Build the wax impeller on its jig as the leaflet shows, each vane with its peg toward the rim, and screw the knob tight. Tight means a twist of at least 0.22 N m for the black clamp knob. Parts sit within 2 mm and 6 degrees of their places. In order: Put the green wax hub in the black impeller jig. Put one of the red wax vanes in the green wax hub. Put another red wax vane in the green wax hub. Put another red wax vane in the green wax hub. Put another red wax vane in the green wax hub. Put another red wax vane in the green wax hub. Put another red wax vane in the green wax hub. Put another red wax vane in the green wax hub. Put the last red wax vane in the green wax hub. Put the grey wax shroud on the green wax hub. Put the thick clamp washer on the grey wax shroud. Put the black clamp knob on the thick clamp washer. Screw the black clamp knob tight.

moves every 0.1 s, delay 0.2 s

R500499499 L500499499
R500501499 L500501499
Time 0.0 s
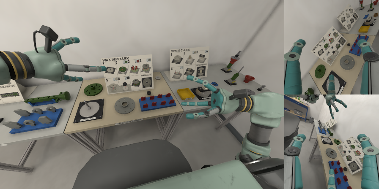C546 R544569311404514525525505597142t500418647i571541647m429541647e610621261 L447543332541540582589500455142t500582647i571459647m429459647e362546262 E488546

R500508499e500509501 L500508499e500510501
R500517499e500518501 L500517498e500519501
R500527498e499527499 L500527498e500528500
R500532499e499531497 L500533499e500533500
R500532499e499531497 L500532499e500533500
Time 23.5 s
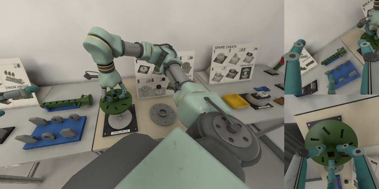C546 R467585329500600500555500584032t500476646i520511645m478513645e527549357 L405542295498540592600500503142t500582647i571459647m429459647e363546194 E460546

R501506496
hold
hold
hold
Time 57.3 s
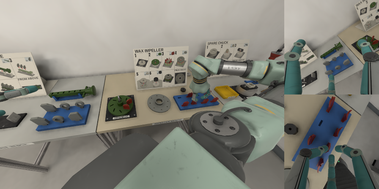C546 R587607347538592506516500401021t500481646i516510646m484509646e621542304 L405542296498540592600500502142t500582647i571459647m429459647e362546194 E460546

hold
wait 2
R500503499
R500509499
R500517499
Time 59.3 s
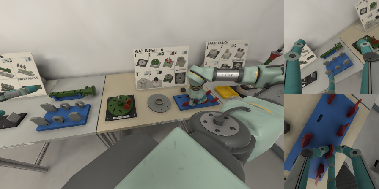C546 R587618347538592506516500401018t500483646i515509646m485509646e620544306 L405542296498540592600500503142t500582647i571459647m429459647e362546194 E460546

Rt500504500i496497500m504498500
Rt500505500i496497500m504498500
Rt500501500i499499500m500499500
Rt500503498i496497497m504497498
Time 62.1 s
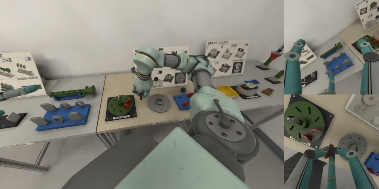C546 R497597344492598520599505516003t500488647i507505645m493505645e565558354 L405542295497540592600500503142t500582647i571459647m429459647e363545194 E460546

R442521476509468504500t500511494i497493497m502493498
R460533482506478503500
R479537490503488502500
R491532495e496527497
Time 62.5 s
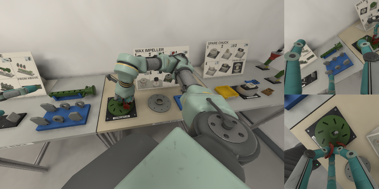C546 R476597336480595523585505553004t500488647i507505645m493505645e543559358 L405542295497540592600500503142t500582647i571459647m429459647e363545194 E460546

R498520498
hold
R501503499
hold
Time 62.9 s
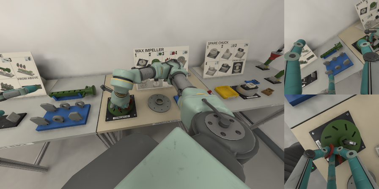C546 R468609333475594523576504565003t500488646i507505645m492505645e540566357 L405542295498540592600500503142t500582647i571459647m429459647e363545194 E460546

hold
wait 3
R503503500500500499500
R504507501500499499500
R504509501
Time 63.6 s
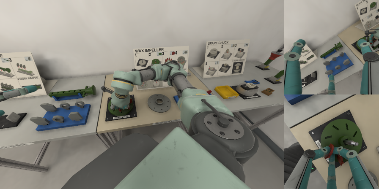C546 R468610333475594523576504565003t500488646i507505645m492505645e540567357 L405542295498540592600500503142t500582647i571459647m429459647e363545194 E460546

R503508501
R502507500
R501507500
R500508499
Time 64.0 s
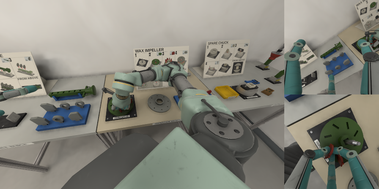C546 R469612334475594523575504566003t500488646i507505645m492505645e541568357 L405542295498540592600500503142t500582647i571459647m429459647e363545194 E460546

R500507499
R500505499
hold
R501501499
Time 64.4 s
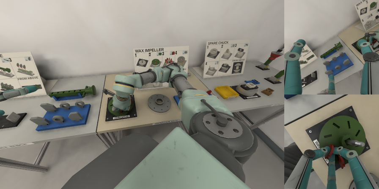C546 R469614334475594523575504566004t500488646i507505645m492505645e542570356 L405542295498540592600500503142t500582647i571459647m429459647e363545194 E460546

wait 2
Rt500506497i499496499m501496499
Rt500500501i499500500m500500501
Rt500499500i501501500m499501500
R501499500t500497500i503501500m497501500
R501492500t500497499i504501500m496502500
R502483500500501500500t500494499i507503500m493503500
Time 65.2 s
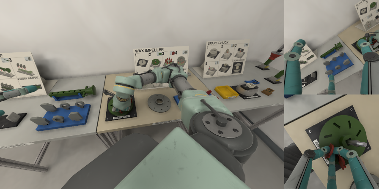C546 R469615334475594523575504566006t500487647i508506646m492506646e542571356 L405542295498540592600500503142t500582647i571459647m429459647e363545194 E460546

R504467502499504501500t500496500m494503501
R510456505497510502500i505502501
R522458514492523506500
R536469522488536509500m498501500
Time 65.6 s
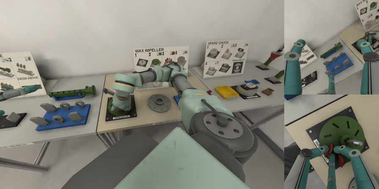C546 R469613334476594523576504565015t500482646i513508646m487508646e542568357 L405542295498540592600500503142t500582647i571459647m429459647e363545194 E460546

R547483528484547511500
R552492532482552512500m499500500
R553497533482554512500
R553499534482555512500
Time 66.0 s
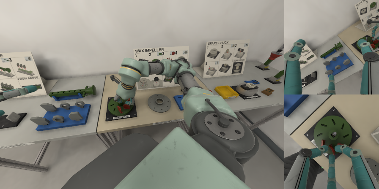C546 R477602339475595521591515539021t500481647i516509647m484510646e552565356 L405542295498540592600500502142t500582647i571459647m429459647e363545194 E460546

R553500533482556511500
R553500532481556511500
R554499530481556511500
R555499529481555510500
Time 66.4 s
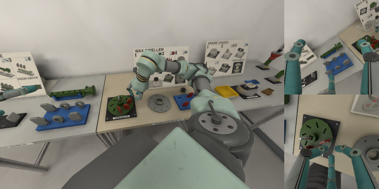C546 R491601348474595518595529487022t500481647i516509647m483510646e573568350 L405542295498540592600500502142t500582647i571459647m429459647e363546194 E460546

R556499526481555509500
R557499525481555509500
R557499522481555508500
R557499520480556508500
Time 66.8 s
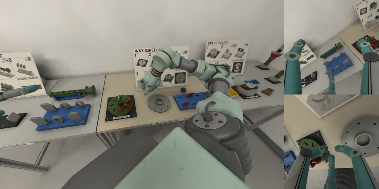C546 R509601358472595514562529427022t500481647i516509647m483509646e592565340 L405542296498540592600500502142t500582647i571459647m429459647e363546194 E460546

R558499517480556507500e535438461
R559499515480556507500e529443461
R560499513480556507500
R561499511480556506500
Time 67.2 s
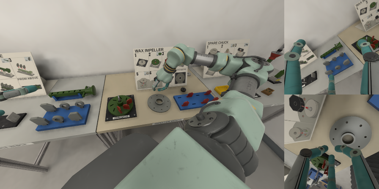C546 R526602364471595510508513401022t500481647i516509647m483509646e606548327 L405542296498540592600500502142t500582647i571459647m429459647e363546194 E460546

R562499509480556506500
R562499506479555505500
R563499505479555505500
R563499503479555504500
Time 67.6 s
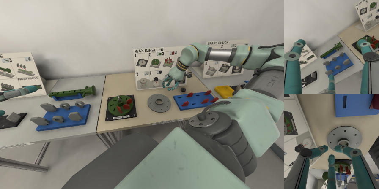C546 R544602368470595508451491413022t500481647i516509647m483509646e613535316 L405542296498540592600500502142t500582647i571459647m429459647e363546194 E460546

R564499503479555503500e508488479
R564499502478555503500
R564499502478555502500
R564500502478555502500
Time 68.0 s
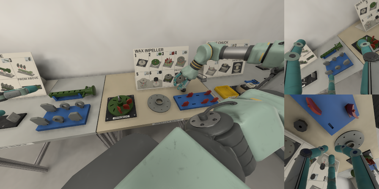C546 R563602369468595504413473458022t500481647i516509647m483509646e616528308 L405542296498540592600500502142t500582647i571459647m429459647e363546194 E460546

R564500502477555501500
R563500502477555501500
R563499502477555500500e498500503
R563499502478555500500e497502508
